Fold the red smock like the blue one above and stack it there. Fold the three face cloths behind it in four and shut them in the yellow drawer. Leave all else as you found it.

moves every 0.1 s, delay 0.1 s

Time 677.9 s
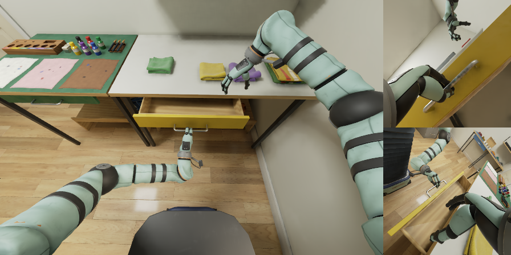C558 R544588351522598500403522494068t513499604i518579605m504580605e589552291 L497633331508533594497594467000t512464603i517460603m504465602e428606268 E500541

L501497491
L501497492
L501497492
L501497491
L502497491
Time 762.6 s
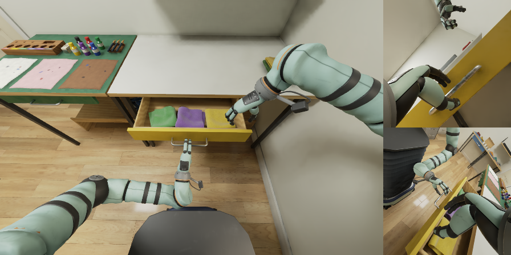C558 R541588312520598501402520501044t513511604i518568605m503568605e613554273 L496631310507536593497593464040t513487604i518435605m503435605e422610260 E500541

L500501507
hold
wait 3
L500499499t500497500i500503500m500503500
Lt500495500i500505500m500505500
hold
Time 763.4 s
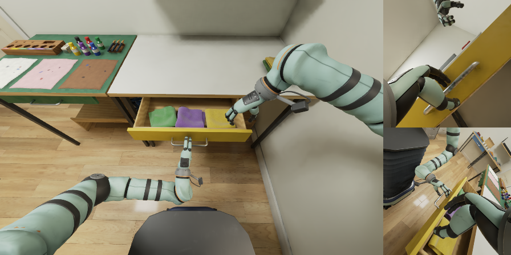C558 R541588312520598501402520501044t513511604i518568605m503568605e613554273 L496632312507536593497593464039t513487604i518435605m503435605e423609261 E500541

Lt500496500i500505500m500505500
Lt500496500i500505500m500505500
Li500505500m500505500
Lt500497500i500505500m500505500
Lt500497500i500505500m500505500
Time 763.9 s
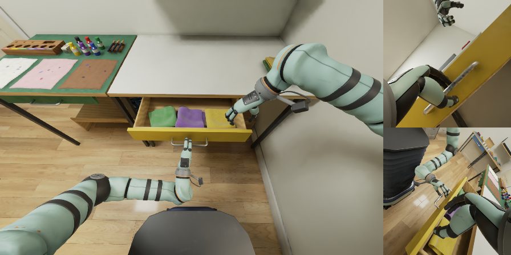C558 R541588312520598501402520501044t513511604i518568605m503568605e613554273 L496632312508537593497593464025t513481604i518443605m503443605e423610261 E500541

Lt500497500i500505500m500505500
Lt500496500i500505500m500505500
Lt500496500i500505500m500505500
Lt500496500i500505500m500505500
Lt500496500i500505500m500505500
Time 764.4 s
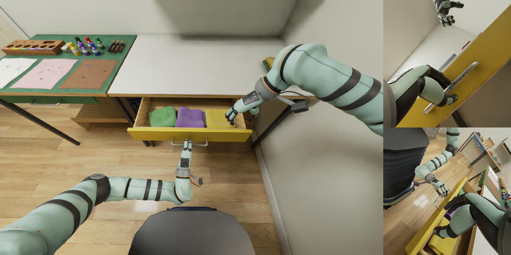C558 R541588312520598501402520501044t513511604i518568605m503568605e613554273 L496632312508537593497593464013t513476604i518450605m503450605e423610261 E500541

Lt500496500i500506500m500505500
Lt499496500i500505500m500505500
Lt499496501
Lt500496500
Lt500495500
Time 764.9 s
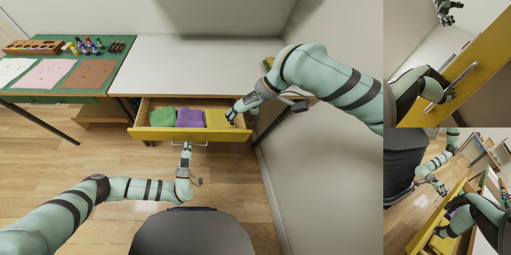C558 R541588312520598501402520501044t513511604i518568605m503568605e613554273 L496632312508536593497593464001t513471604i518457606m503457605e423610261 E500541

Lt500497500i500503499
Lt501488496i499510496m501504498
Lt503478490i498517492m501507496
Lt504471484i497520489m501509494
Lt504473486m500507496
Lt503474486
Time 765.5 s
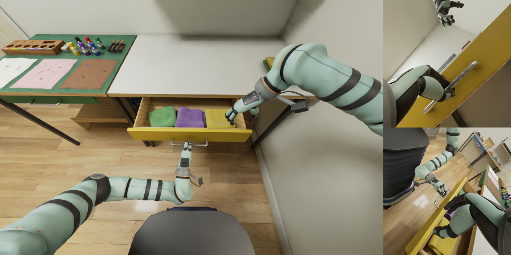C558 R541588312520598500402520501044t513511604i518568605m503568605e613554273 L496633312507537593497593464000t513466604i518459605m504462603e423610261 E500541

hold
hold
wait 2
L499497499
L499497502
L499498505
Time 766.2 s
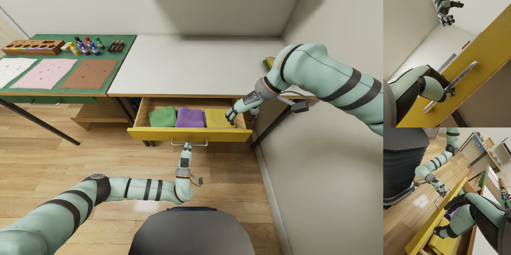C558 R541588312520598501402520501044t513511604i518568605m503568605e613554273 L496633312508536593497593464000t513466604i518460604m505464602e423609261 E500541

L499498508
L500497511
L500497513
L499497513
L499497513
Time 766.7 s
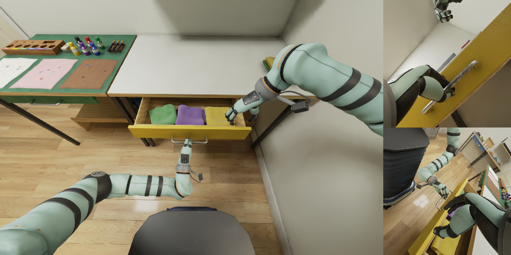C558 R541588312520598501402520501044t513511604i518568605m503568605e613554273 L496633317508536593497593464000t513466603i518461604m505464602e424608263 E500541

L499497514
L499497513
L499497513
L499497513
L499497513
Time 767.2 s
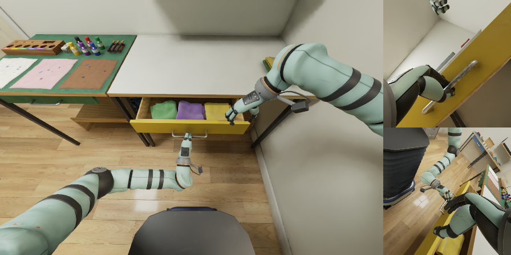C558 R541588312520598501402520501044t513511604i518568605m503568605e613554273 L496633326508536593497593464000t513466603i518461604m505464602e425606267 E500541

L499497514
L499497514
L499497513500501500500
L499497513
L499497513
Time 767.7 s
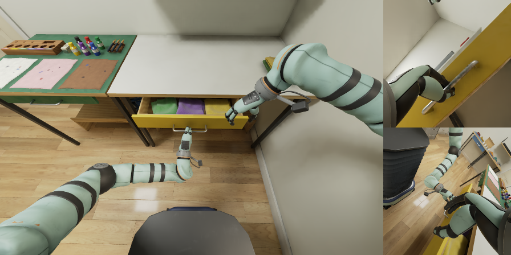C558 R541588312520598501402520501044t513511604i518568605m503568605e613554273 L496633332508536593497593464000t513466603i518461604m505464602e427605269 E500541

L499497513
L499497513
L499497513
L499497513
L499497514
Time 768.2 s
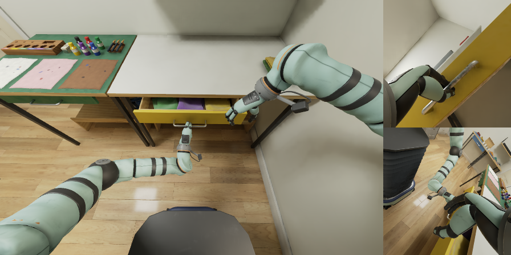C558 R541588312520598501402520501044t513511604i518568605m503568605e613554273 L496633340508536593497593464000t513466603i518461604m505464602e429603272 E500541

L498497514
L498497513
L499497513
L499497513
L498497513500500500500
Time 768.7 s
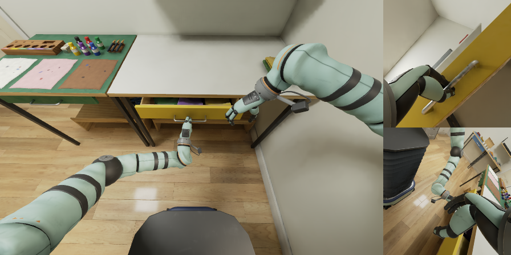C558 R541588312520598501402520501044t513511604i518568605m503568605e613554273 L496633347508536593497593464000t513466603i518461604m505464602e432601274 E500541

L498497513
L499497513
L499497513501500500500
L498497513
L499497512
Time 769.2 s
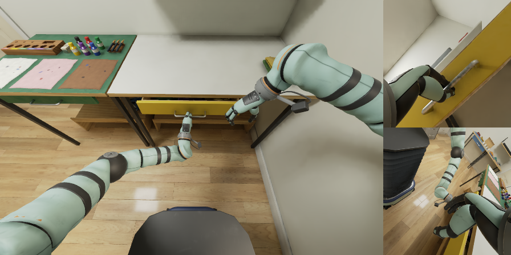C558 R541588312520598501402520501044t513511604i518568605m503568605e613554273 L496633355508535593497594465000t513466603i518461604m505464602e436600276 E500541

L499497511
L498497509
L498497507
L498497504
L498497502
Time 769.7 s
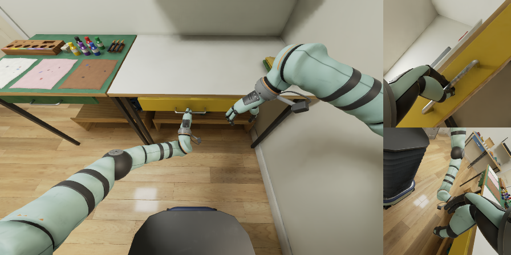C558 R541588312520598501402520501044t513511604i518568605m503568605e613554273 L496633361508535593497594465000t513466603i518461604m505464602e440598278 E500541

hold
hold
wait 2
L498497501
L498497503
L499497503
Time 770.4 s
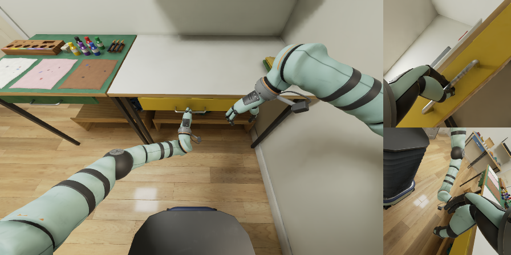C558 R541588312520598501402520501044t513511604i518568605m503568605e613554273 L496633362508535593497594465000t513466603i518461604m505464602e441598278 E500541

L498497503
L498497502
L498497502
L498497503
L498497503
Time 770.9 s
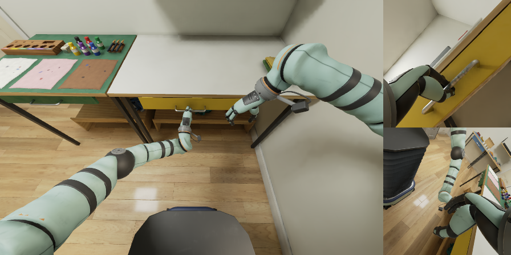C558 R541588312520598501402520501044t513511604i518568605m503568605e613554273 L496633363508535593497594465000t513466603i518461604m505464602e442598278 E500541

L499497503
L498497503
L498497503
L498497503
L498497502
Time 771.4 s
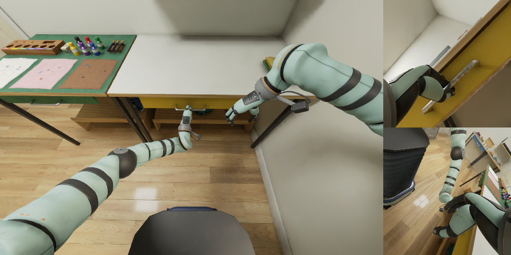C558 R541588312520598501402520501044t513511604i518568605m503568605e613554273 L496633366508535593497594465000t513466603i518461604m505464602e444597278 E500541

L498497502
L498497503
L498497503
L498497502
L498497502
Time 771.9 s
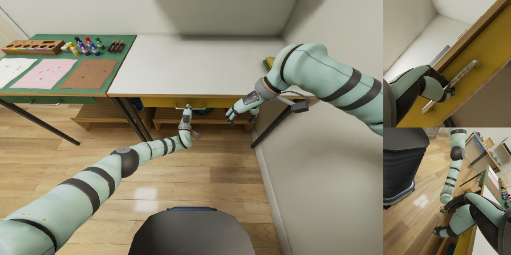C558 R541588312520598501402520501044t513511604i518568605m503568605e613554273 L496633367508535593497594465000t513466603i518461604m505464602e446597279 E500541

L498497503
L498496503
L498496502
L499497502
L499497502
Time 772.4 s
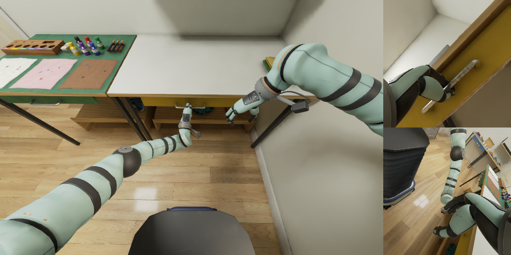C558 R541588311520598500402520501044t513511604i518568605m503568605e613554273 L496633369508535593497594465000t513466603i518461604m505464602e448596279 E500541

L498496502
L498496503500499500500
L498497503
L498497502
L498496502
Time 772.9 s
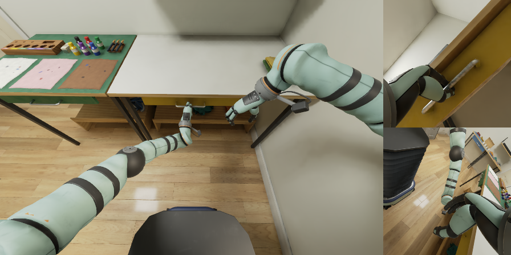C558 R541588311520598500402520501044t513511604i518568605m503568605e613554273 L496633371507534594497594466000t513465603i518461604m505464602e451595279 E500541

L498496502
L498496503
L499496503
L499496501
Lt504475487
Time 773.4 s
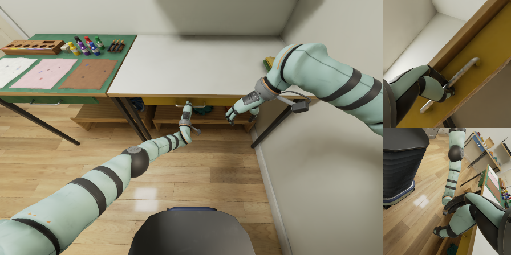C558 R541588311520598500402520501044t513511604i518568605m503568605e613554273 L496633373507534594497594466000t513465603i518461604m505464602e455595278 E500541

hold
hold
L499495498t503479489i498513493m499502498
L499495497t501496497i500497500m499490502
L499495496t500516501i501477502m500474504
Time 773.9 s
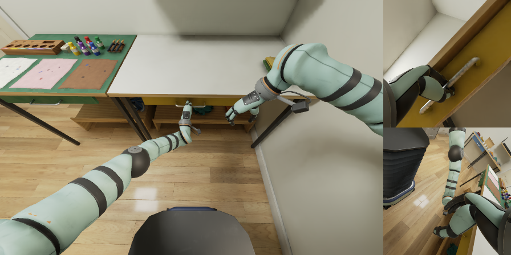C558 R541588311520598500402520501044t513511604i518568605m503568605e613554273 L496633373507534594497594466000t512466603i518461604m504464602e455595278 E500541

L499495495t500524501i501472501m499471504
L499496494t500526501i500476501m500479502
Lt500516500i500485499m499486499
L499498497t500505500i499491499m500491499
L499497497i499493499m500493499
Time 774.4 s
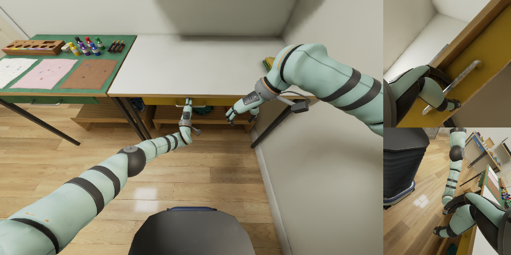C558 R541588312520598501402520501044t513511604i518568605m503568605e613554273 L497632372507535594497594465044t512491604i518434605m503434605e452595279 E500541

L498497497i499497500m500498500
L499497496i499500500
L499496495i500502500
hold
Li501502500m500500501
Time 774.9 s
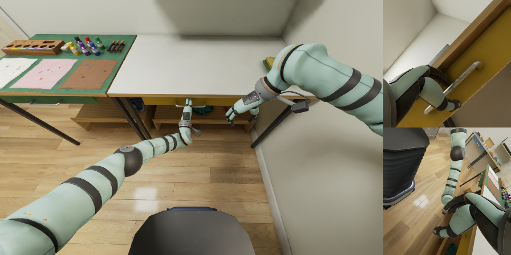C558 R541588312520598501402520501044t513511604i518568605m503568605e613554273 L496632371507535593497594465046t512490604i517430605m503432605e449595279 E500541

hold
L499497498
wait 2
Lm500500499
L498497498
L498497497
hold
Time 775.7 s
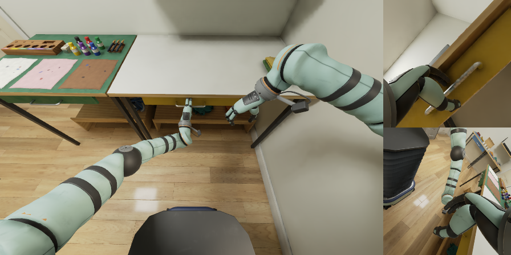C558 R541588312520598500402520501044t513511604i518568605m503568605e613554273 L496632370507535593497594465045t512490604i518432605m503433605e448595279 E500541

hold
L499497499
hold
L499496495t500505500i500495500m500493500
L498493489t500511500i500489500m500485500
L497491483m500485500
L497490479500501500500m500491500
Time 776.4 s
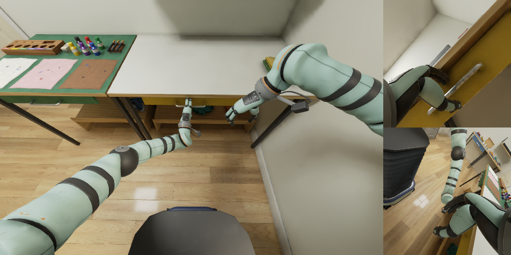C558 R541588312520598501402520501044t513511604i518568605m503568605e613554273 L496631368507535593497594465054t512494604i518427605m503427605e444596279 E500541

L497489478499501500500m500493499
L495489477m500498499
L492489477499500500500m500502500e476500497
L489489478497500500500e474498497
L486489479496500500500e473498495
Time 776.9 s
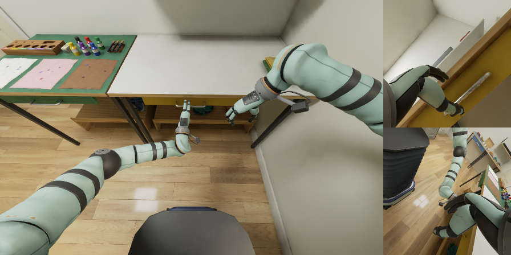C558 R541588312520598501402520501044t513511604i518568605m503568605e613554273 L494626356508537593497593463069t512501604i518421605m503418605e429597278 E500541

L484489479496500500500e473497495
L483490480496500500500e474496494
L483490481496500500500
L483489480496500500500
L484489480496500501500
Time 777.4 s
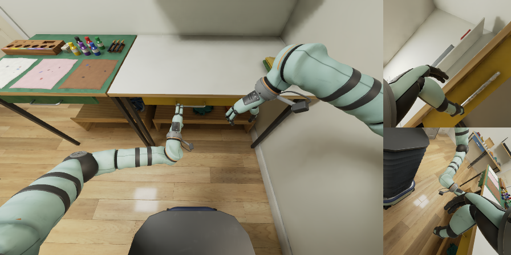C558 R541588312520598501402520501044t513511604i518568605m503568605e613554273 L485621345508545589497589455068t512501604i518421605m503420605e414596274 E500541

L484490481496500501500
L485490483496500500500
L486491484496500500500e484493495
L488492486e486493496
L492494490499500500500
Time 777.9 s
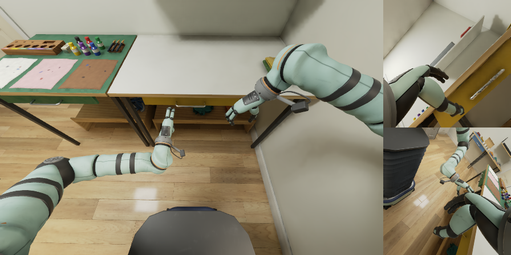C558 R541588312520598501402520501044t513511604i518568605m503568605e613554273 L477616335508553585496585447068t512501604i518421605m503420605e402593270 E500541

hold
L499499499
hold
hold
hold
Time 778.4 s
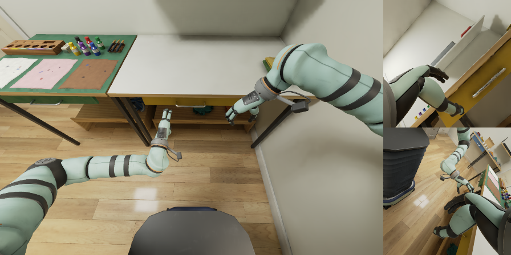C558 R541588312520598501402520501044t513511604i518568605m503568605e613554273 L475615333508554584496584446068t512501604i518421605m503420605e399592269 E500541

hold
hold
L500499500
hold
hold
L500498499
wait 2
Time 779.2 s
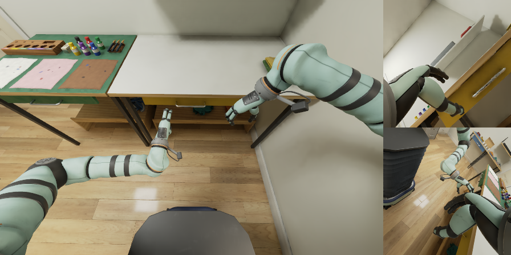C558 R541588312520598501402520501044t513511604i518568605m503568605e613554273 L475615333508554584496584446068t512501604i518421605m503420605e400592269 E500541

hold
hold
hold
hold
hold
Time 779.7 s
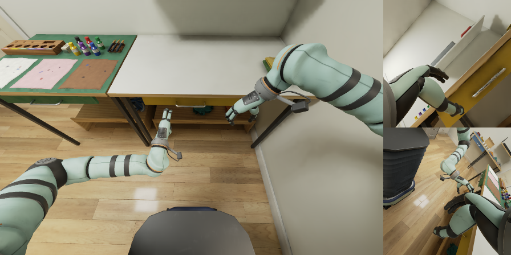C558 R541588312520598501402520501044t513511604i518568605m503568605e613554273 L475615333508554584496584446068t512501604i518421605m503420605e400592269 E500541

done
